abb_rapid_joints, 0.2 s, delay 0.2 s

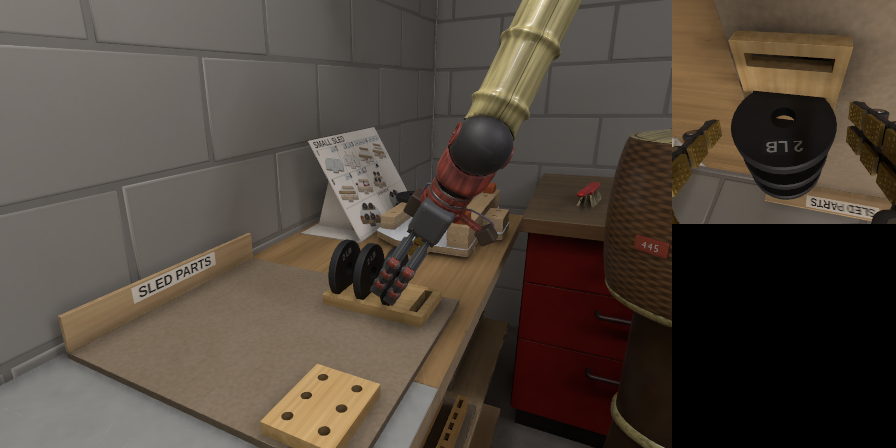R joints -1 27 58 67 -64 33 104, 651 -128 76, 19 -49 -85, 75 64 -20, 128. Torso joints 427. Base. Camera 987 504 390, -32 -90 -29, -94 34 -3
MoveAbsJ [-0.6,26.5,57.9,66.9,-64.2,32.9,103.9], vmax, fine, tool0;
g_MoveTo 128.3;
Set_torso [426.8];
Set_base [0.0,0.0,0.0];

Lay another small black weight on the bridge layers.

MoveAbsJ [0.0,27.7,58.5,65.7,-65.6,32.3,104.5], vmax, fine, tool0;
Set_base [-0.1,0.0,0.0];
